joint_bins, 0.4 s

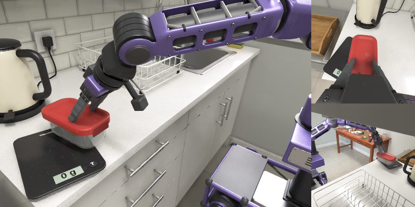R joints -73 53 -34 56 -2 51 53, 513 557 119, 60 6 -80, 9 -100 -1, 52. Torso joints 91. Camera 121 823 405, 50 -71 -50, -80 -59 5

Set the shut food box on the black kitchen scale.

135 144 131 93 131 147 130 176 128
